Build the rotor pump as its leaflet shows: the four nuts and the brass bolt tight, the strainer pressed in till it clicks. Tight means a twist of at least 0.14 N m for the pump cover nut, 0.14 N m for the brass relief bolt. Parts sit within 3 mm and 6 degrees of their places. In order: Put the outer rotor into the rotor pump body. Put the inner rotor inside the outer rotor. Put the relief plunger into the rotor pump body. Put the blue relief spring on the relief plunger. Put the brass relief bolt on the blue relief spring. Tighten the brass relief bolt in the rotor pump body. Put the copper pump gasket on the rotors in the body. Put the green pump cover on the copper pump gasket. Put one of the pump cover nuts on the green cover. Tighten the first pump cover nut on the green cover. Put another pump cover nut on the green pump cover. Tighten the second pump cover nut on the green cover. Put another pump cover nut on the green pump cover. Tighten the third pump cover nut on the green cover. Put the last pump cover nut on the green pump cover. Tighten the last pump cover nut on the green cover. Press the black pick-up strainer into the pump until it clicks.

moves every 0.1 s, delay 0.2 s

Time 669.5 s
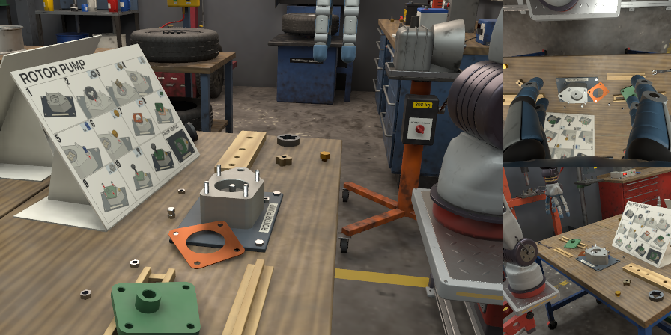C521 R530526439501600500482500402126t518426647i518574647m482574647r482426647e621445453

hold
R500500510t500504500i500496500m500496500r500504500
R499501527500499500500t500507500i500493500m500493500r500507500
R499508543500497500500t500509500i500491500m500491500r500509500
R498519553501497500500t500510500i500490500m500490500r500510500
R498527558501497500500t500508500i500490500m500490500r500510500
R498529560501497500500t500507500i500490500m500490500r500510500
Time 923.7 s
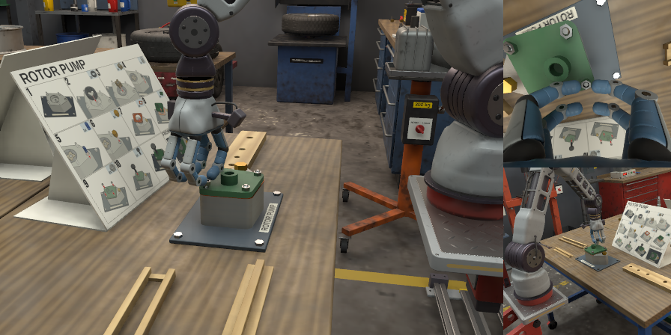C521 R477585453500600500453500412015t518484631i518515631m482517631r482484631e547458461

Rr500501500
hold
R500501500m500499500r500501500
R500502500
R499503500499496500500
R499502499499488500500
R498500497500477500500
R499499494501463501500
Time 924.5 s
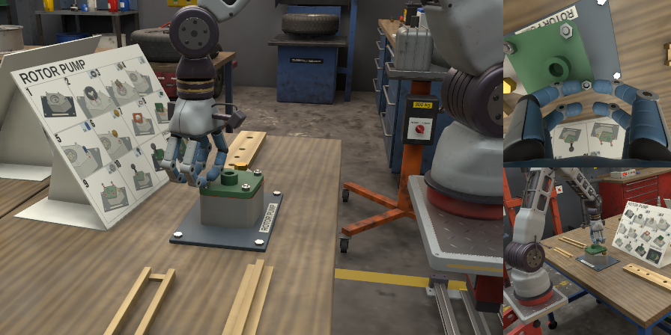C521 R477586453500600499456500410014t518485631i518515631m482515631r482485631e546458461

R499500492501453500500
R501500492500450500500
R501500492500449500500
R503499493500449500500
R504500493501449500500
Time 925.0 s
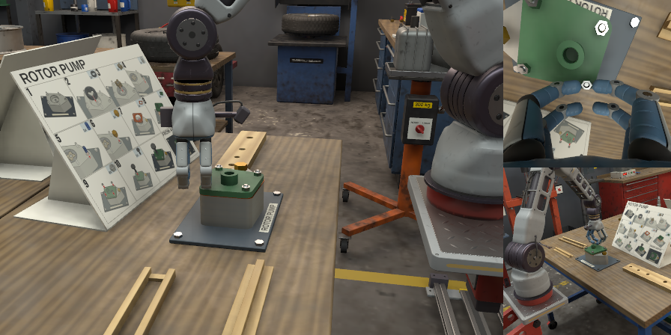C521 R477586450500600499526499403014t518485631i518515631m482515631r482485631e546459460

R506500494501449500500
R506501495501449500500
R507501497500449500500
R506501498500458500500t500503500i500497500m500497500r500503500
R503501499500476500500t500505500i500495500m500495500r500505500
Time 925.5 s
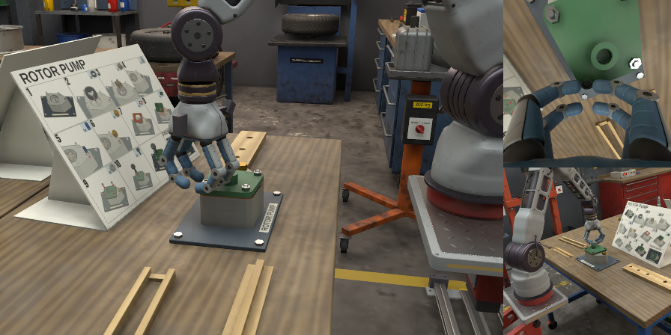C521 R479586447500600500592500460014t518485631i518515631m482515631r482485631e547458458

R500501499500496500500t500500499i500499500m500499500r500501500
R498500500500511500500t500503497i500494496m500494496r500506496
R496500501500524500500t500510494i500484490m500485490r500515490
R494500503500538500500t500515491i500477484m500479485r500521485
R493500504499547500500t500514492i500478485m500485490r500515490
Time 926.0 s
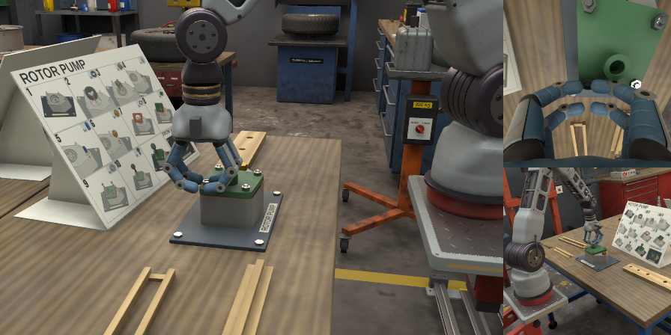C521 R480586447501600500596500473009t518488629i518513630m482507627r482494627e547458458

R494501505499551500500t500513492i500479486m500487493r500513493
R495501506499551500500t500511494i500481489m500489495r500511495
R496501507500551500500t500509495i500484491m500491496r500508496
R498501507500551500500t500507496i500486493m500494497r500506497
R499501507500551500500t500506497i500489494m500496498r500504498
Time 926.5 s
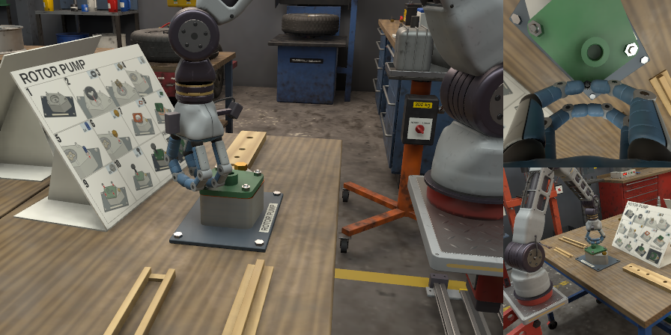C521 R477586450500600500542500409007t518489630i518513631m482506628r482495627e546459460

R500501508499551500500t500505497i500491495m500498498r500502499
R502501508499551500500t500504498i500493496m500499499r500501500
R502501506500542500500t500502499i500496498m500499500r500501500
R502501503500523500500t500501500i500499500m500499500r500501500
R500501500500504500500t500499500i500501500r500500499
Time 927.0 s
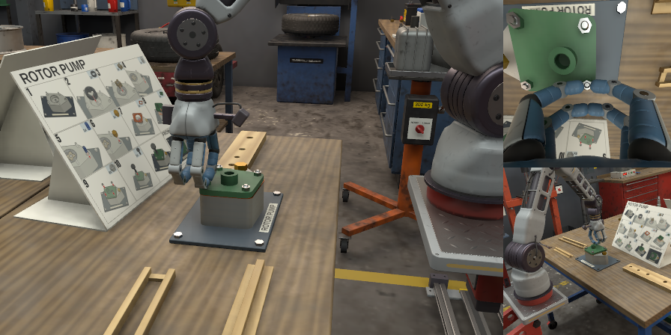C521 R477586453500600500459500409008t518488630i518512631m482507628r482494628e546458461

R499500498500490500500m500500499
R499501496500476500500t500499500i500502500m500501499r500499499
R499500494500462500500t500499500r500499500
R499500493501453500500t500496500i500503500m500503500r500497500
R500500492501450501500
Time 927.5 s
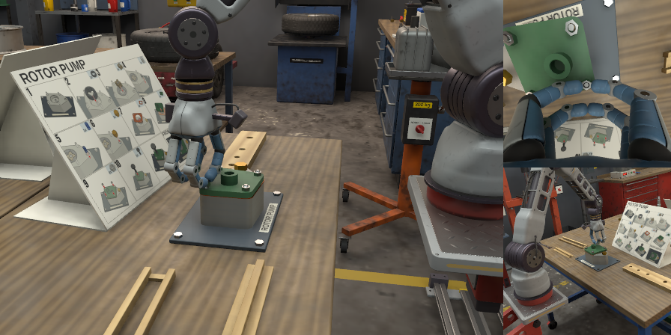C521 R477586453500600499474499403011t518487630i518514631m482508628r482493628e546459461

R502500492500449500500t500498500i500501500m500503501r500497500
R503500493500449500500t500501501m500504502r500496502
R504500493501449500500t500501500i500499500m500504502r500496502
R505500494501449500500t500501500r500496502
R506500495500449500500m500502501
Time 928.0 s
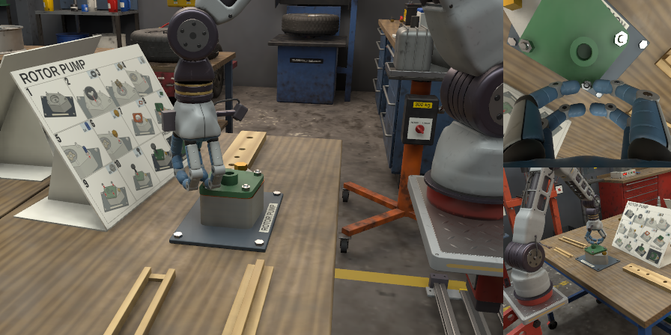C521 R478586448500600500566500424015t518484631i518516631m482513630r482488629e546458459

R507500497500449500500
R506500498500458500500t500504501i500497500m500497501r500503501
R503501499500476500500t500502500i500498499m500498500r500501500
R500501500500496500500t500507496i500490494m500490495r500509495
R498501500500511500500t500512492i500481488m500482488r500518489
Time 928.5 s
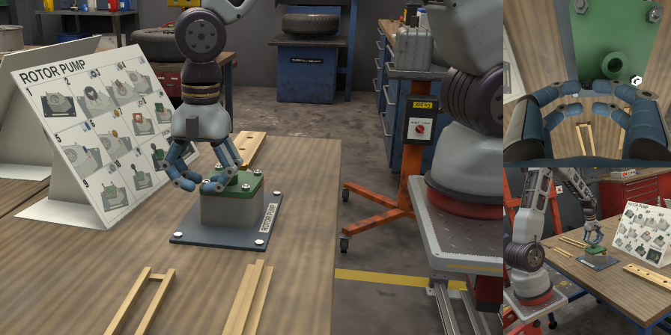C521 R480586447501600500599499487011t518487631i518514631m482513631r482487631e548458458

R496500501500524500500t500514490i500477484m500480485r500521486
R495500502500538500500t500513492i500478486m500486491r500514491
R494500504500547500500i500478487m500487493r500513493
R494500505499551500500t500511493i500481488m500489494r500511494
R495501506499551500500t500510494i500483490m500491495r500508496
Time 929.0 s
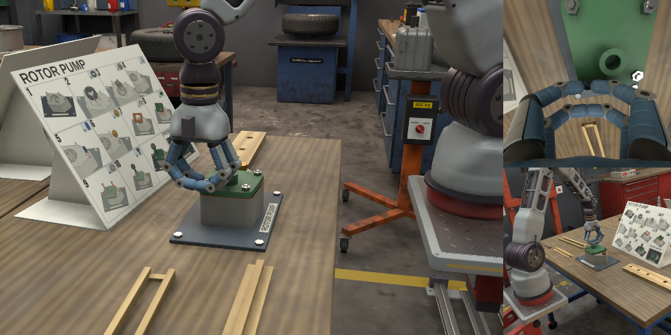C521 R479586447500600500587500451007t518489630i518512630m482506626r482494626e547458459

R496501507500551500500t500508495i500486492m500494497r500506497
R497501508500551500500t500506496i500489493m500496498r500504498
R499501508499551500500t500505497i500490494m500498498r500502499
R500501508499551500500t500505498i500491495m500498499r500501500
R502501507500551500500t500504498i500492496m500499499
